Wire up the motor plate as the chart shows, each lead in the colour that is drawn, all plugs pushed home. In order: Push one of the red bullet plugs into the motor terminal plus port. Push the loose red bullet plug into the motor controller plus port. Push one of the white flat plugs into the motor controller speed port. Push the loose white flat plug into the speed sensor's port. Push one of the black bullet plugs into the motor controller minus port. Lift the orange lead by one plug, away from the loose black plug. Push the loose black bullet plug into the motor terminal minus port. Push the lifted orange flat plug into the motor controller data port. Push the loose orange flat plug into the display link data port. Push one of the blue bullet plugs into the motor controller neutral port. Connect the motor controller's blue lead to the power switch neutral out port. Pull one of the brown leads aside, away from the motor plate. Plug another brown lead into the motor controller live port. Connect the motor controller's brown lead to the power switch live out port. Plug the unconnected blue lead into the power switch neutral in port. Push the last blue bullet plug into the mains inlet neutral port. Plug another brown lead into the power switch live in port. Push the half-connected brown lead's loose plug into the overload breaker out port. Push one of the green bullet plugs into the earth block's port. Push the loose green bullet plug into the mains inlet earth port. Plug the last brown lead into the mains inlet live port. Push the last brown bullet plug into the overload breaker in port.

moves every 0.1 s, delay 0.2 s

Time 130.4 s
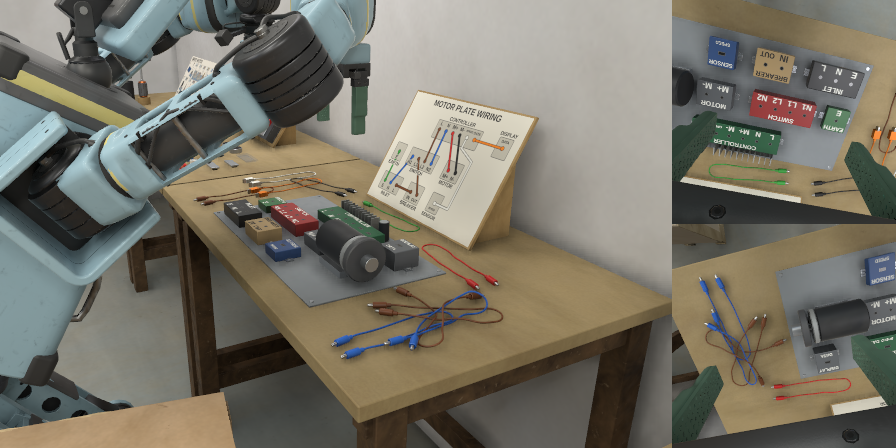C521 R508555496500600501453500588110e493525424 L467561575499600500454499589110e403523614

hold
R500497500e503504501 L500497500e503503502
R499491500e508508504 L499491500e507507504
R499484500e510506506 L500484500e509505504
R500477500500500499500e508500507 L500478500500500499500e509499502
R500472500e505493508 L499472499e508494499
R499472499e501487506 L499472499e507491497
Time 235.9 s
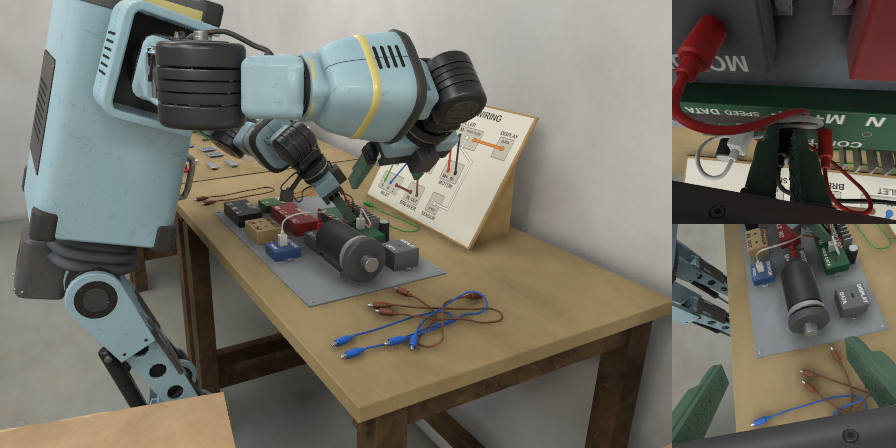C521 R525571479468572562589500546100e470528420 L515623572556582513478500598011e443587630

hold
R502501500 L501501500500500501500
hold
hold
hold
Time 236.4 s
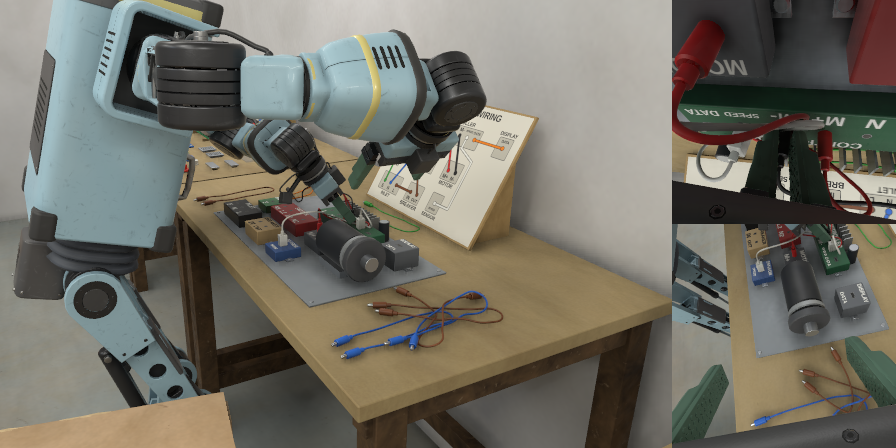C521 R525572479468572562589500546100e470528420 L515623572557581513478499598011e442588630

hold
hold
R496501517498500504500 L501501500500500500511
R490501535496500509500 L501498500
R487501549494500513500 L497484499
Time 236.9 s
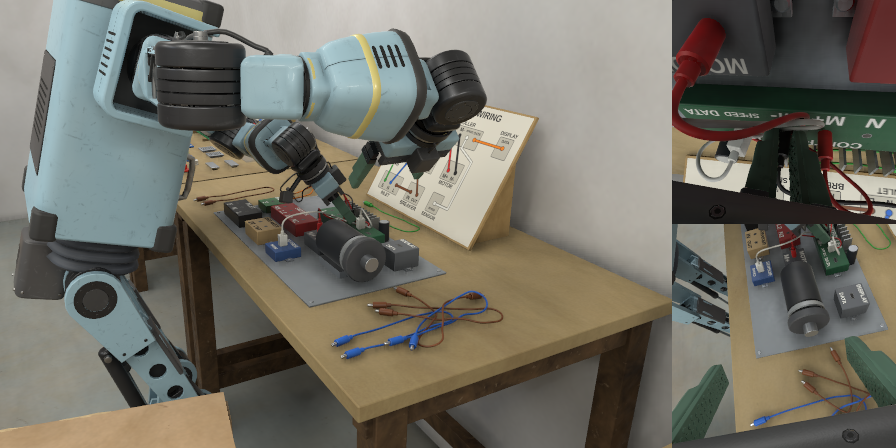C521 R525571479468572562589500546100e470528420 L515623572556582513478499598011e442588630

R485500556493500515500 L492466498499500499540
R483501560492500517500 L488452497498500499540e509487504
R483501561492500518500 L487445499497500500540e511484505
R483502561492500518500 L486444506490500500540e503490513
R483503560492500517500 L484447516483500499536e493498523
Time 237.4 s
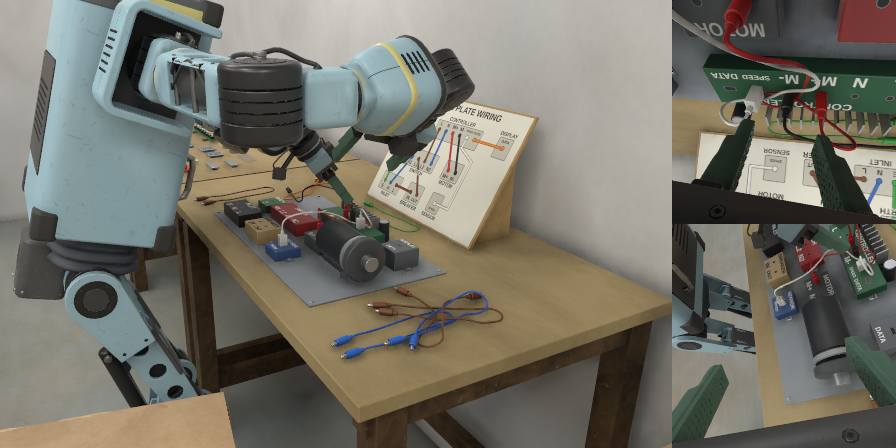C521 R517571508448568552584530544100e485533427 L511606571557581511478502598057e445585631

R482503561493501516500 L480454529479500498500e480505534
R482504561494501514500 L476462539477500498500e469511540
R483505561496501511500e530514543 L474471546477501498500e458514543
R483507560497501508500e526512543 L473478549478501498500e448515543
R483507559e521512543 L472483552480501499500e442512541
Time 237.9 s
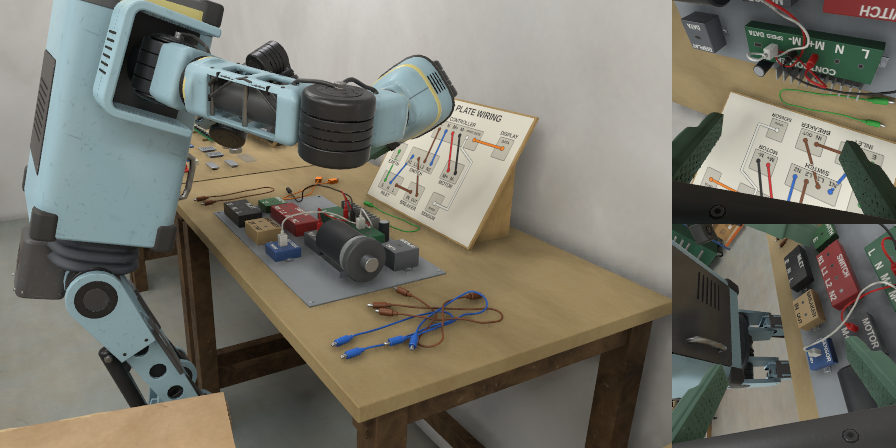C521 R507573542429556544571560538100e506544447 L500581585559579483480535591100e438584645

R483509560502501500500e518512544 L471488554482502500500e439508537
R483511560504501496500 L472492554487502500500
R484512559505501493500 L472494554492502501500
R484514558507501490500 L472496554497503503500
R484517558509501487500 L472498555502503504500
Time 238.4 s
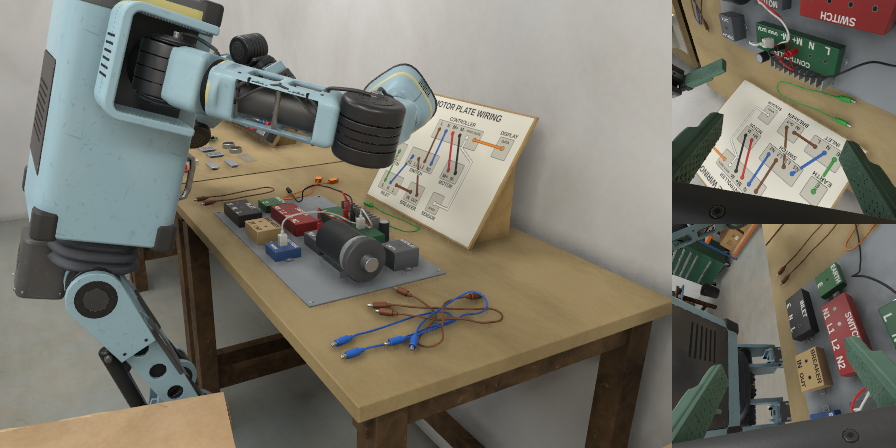C521 R496578578430554546571559539100e519552477 L483573616559568456483563576100e402589669

R485519558510501484500 L473499555508502505500e464480521
R485520558511501483500 L473500554512502507500e470477519
R485523556511501482500 L473501554516502508500e473473519
R486527554511501482500 L472502555519501508500e474471518
R487529551511500483500e494506541 L472503554521501508500
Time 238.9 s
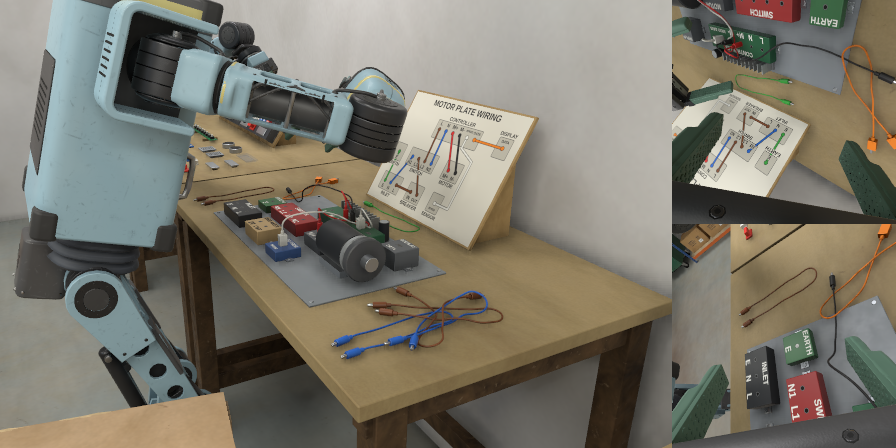C521 R488587607444562555582534546100e521555497 L469572643551578463482551584100e385580678

R488530546510500485500 L472503554522501508500e469464514
R492526537508501488500 L473502552521501508500e466458512
R494522526505501491500 L475503547518500507500e469465507
R498512514 L480500538514500505500
R501505504501500498500 L485501528510500504500
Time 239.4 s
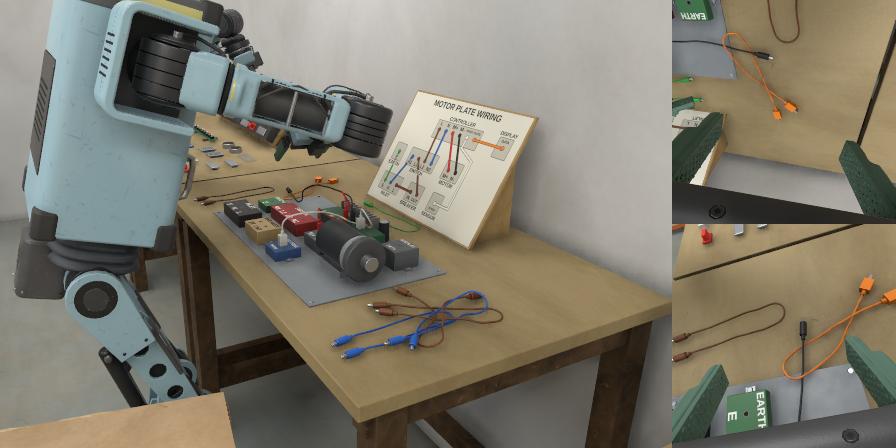C521 R481602631460564566587504549100e517560518 L454574672538592496479513597100e368561687

L492500516
hold
hold
hold
R504490486496500497500 L512494497505507500460
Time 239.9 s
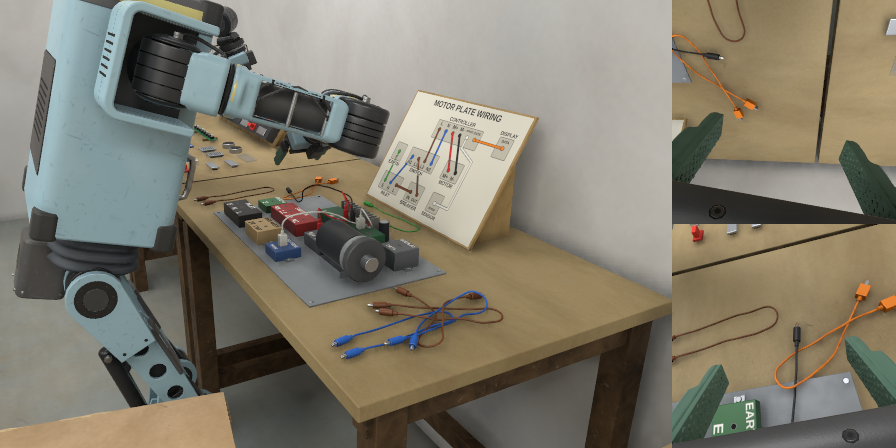C521 R480604634462564567587500549100e516561521 L449574683534594507478501598100e360553687

R509479471490500495500 L524488493510515500460
R514472459486500492500 L532483490514522499460
R515471451482500491500 L535483490516526497460e535501504
R516471446480500489500 L535485490516529496472e528497503
R516474444479500489500 L534489490515530496500
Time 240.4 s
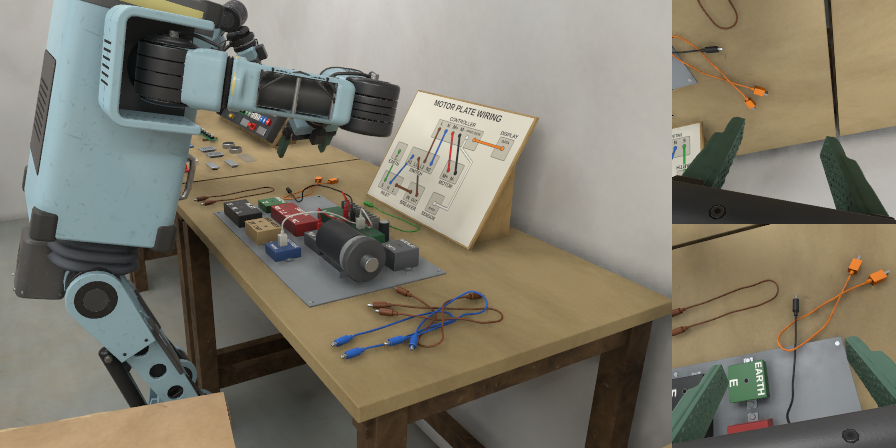C521 R485595620469577556587500549100e520550516 L460569679538592513504485599059e372557689

R516478442479500489500 L534494490514530495500
R517480441479500489500 L535498491513531495500
R518482441480500490500e500467477 L535506491513531498500
R518484440483501492500e498472472 L534513491512531500500
R518487439486501493500e497481463 L530522492512531502500
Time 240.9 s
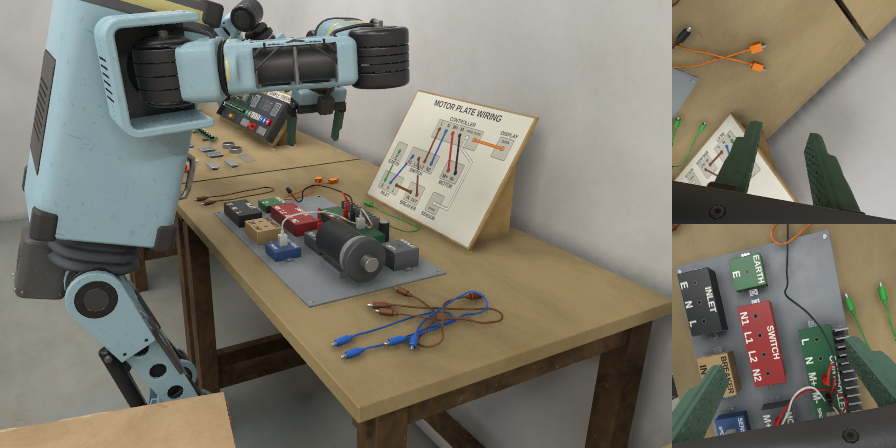C521 R494582589488596523588499548100e524529504 L479565674553584511553458574038e386558689

R517488439489500495500e495488456 L526528493514530505500
R517490439e491494446 L521533494516528509500
R518492438 L516535496519526511500
R518494437502500502500 L512535497522523512500
R517494438506500504500 L509533498524521512500
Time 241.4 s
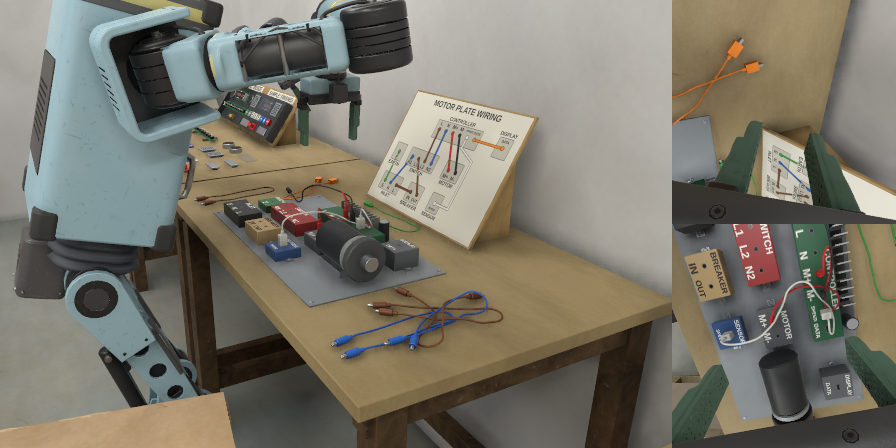C521 R503575557497600506588500547100e521519481 L494579670547588505586453521038e398562686

R516495440510501506500 L507532498525519510500
R516496441513501507500 L505531499526518507500
R517498441516500509500 L504531500527518505500
R517498440517500510500 L503531500528518503500e502514494
R517499440518500510500 L502532500528518501500
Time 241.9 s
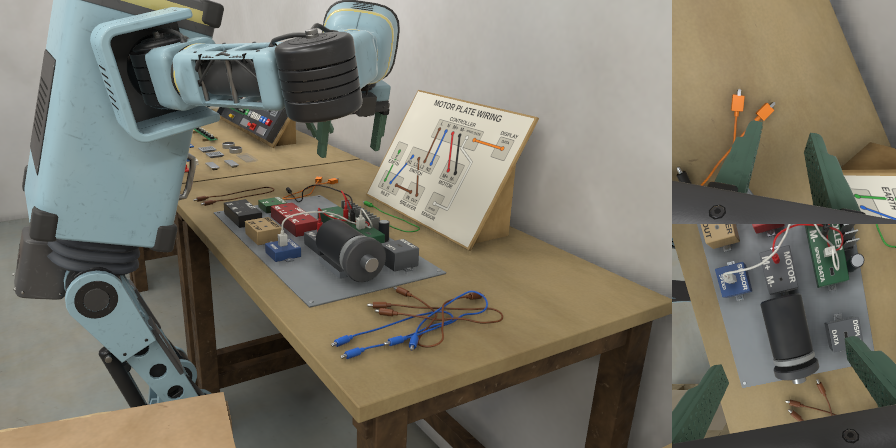C521 R513573523488596524588500547100e501528440 L498597669538587531591472468038e407564683

R517499440519500510500 L502534500528518498500
R517499442518501509500e466508482 L503534502525517496500
R516500445516500508500e479508490 L503537502520515496500
R513501455512500506500 L503534504512509497500
R510501467508500504500 L504529505504503499500
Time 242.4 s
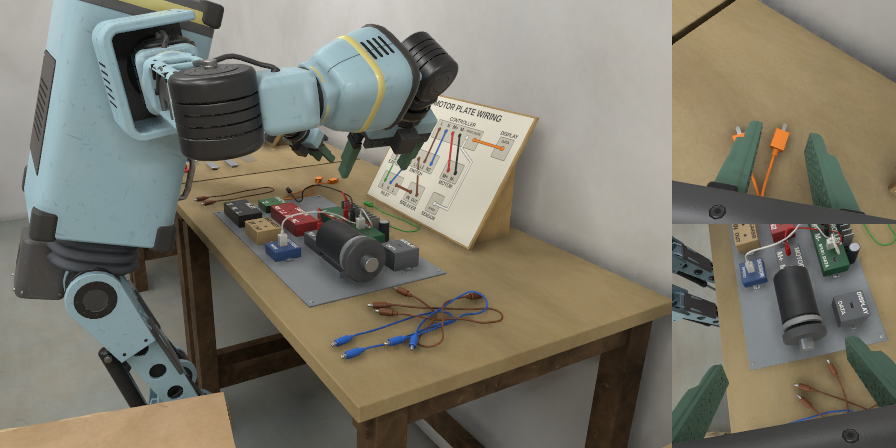C521 R522572491472579555589500546100e474535421 L500616670553564555574497432038e405572680

R506501481504500503500 L503517504
L501506501500500500500
hold
hold
hold
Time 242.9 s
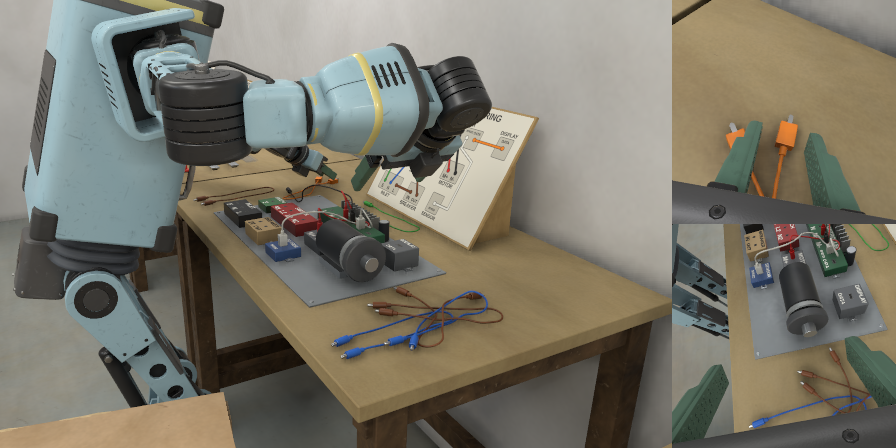C521 R526572478468570563589500546100e470536419 L501626671558559557570501428038e404576678

hold
L501500501499501500500
L503502502498502501500
L504503502498503502500
L504504501498504503487
L504504501498503502500
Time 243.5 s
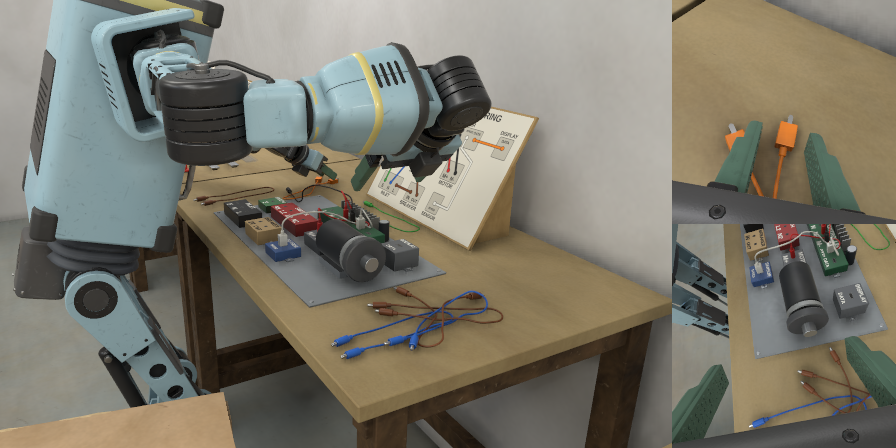C521 R526572478468571563589500546100e471536420 L502626672558560555569500428038e404576678

L504504502498502501500
L503504502
L502504502500501501500
L502505501500501501500
L502505501
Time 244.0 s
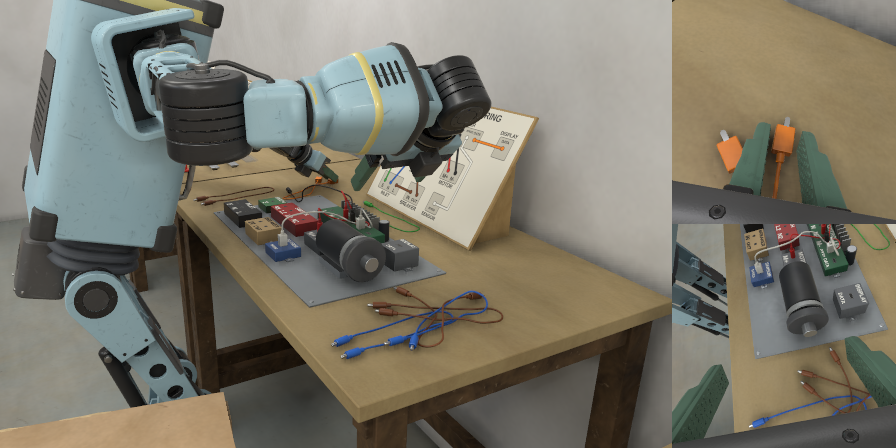C521 R526572478468571563589500546100e471536420 L504628673559563550566500424025e404575678

L500506500
L500506500
L500500500
hold
hold
